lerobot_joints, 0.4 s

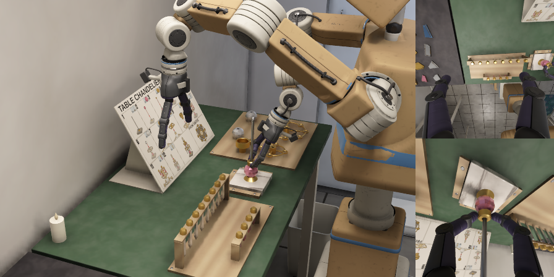R joints 91 13 -118 115 -56 -37 71, 378 -88 75, 41 19 -89, -43 90 0, 23, tips 0 -20 145, 0 19 146. L joints 133 16 -136 73 -74 48 -133, 461 278 334, 0 0 -100, 0 -100 0, 126, tips 0 75 146, 0 -74 147. Torso joints 599. Base. Camera -74 1383 934, 34 -82 -45, -93 -38 0
{"right_j1.pos": 91.0, "right_j2.pos": 12.7, "right_j3.pos": -118.0, "right_j4.pos": 115.1, "right_j5.pos": -55.6, "right_j6.pos": -37.0, "right_j7.pos": 70.9, "right_grip.pos": 18, "right_thumb_x.pos": 0.0, "right_thumb_y.pos": -20.3, "right_thumb_z.pos": 145.5, "right_index_x.pos": 0.0, "right_index_y.pos": 19.4, "right_index_z.pos": 145.9, "left_j1.pos": 133.4, "left_j2.pos": 15.8, "left_j3.pos": -135.8, "left_j4.pos": 73.2, "left_j5.pos": -73.6, "left_j6.pos": 47.9, "left_j7.pos": -132.7, "left_grip.pos": 100, "left_thumb_x.pos": 0.0, "left_thumb_y.pos": 74.6, "left_thumb_z.pos": 146.0, "left_index_x.pos": 0.0, "left_index_y.pos": -74.0, "left_index_z.pos": 146.6, "t1.pos": 598.8, "forward.pos": 0.0, "left.pos": 0.0, "turn_left.pos": 0.0}

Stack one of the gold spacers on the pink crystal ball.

{"right_j1.pos": 90.8, "right_j2.pos": 12.8, "right_j3.pos": -118.1, "right_j4.pos": 115.0, "right_j5.pos": -55.3, "right_j6.pos": -37.0, "right_j7.pos": 70.5, "right_grip.pos": 30, "right_thumb_x.pos": 0.0, "right_thumb_y.pos": -27.9, "right_thumb_z.pos": 145.5, "right_index_x.pos": 0.0, "right_index_y.pos": 27.1, "right_index_z.pos": 146.8, "left_j1.pos": 133.4, "left_j2.pos": 15.9, "left_j3.pos": -135.8, "left_j4.pos": 73.2, "left_j5.pos": -73.6, "left_j6.pos": 47.9, "left_j7.pos": -132.7, "left_grip.pos": 100, "left_thumb_x.pos": 0.0, "left_thumb_y.pos": 74.6, "left_thumb_z.pos": 146.0, "left_index_x.pos": 0.0, "left_index_y.pos": -74.0, "left_index_z.pos": 146.6, "t1.pos": 598.8, "forward.pos": 0.0, "left.pos": 0.1, "turn_left.pos": 0.0}
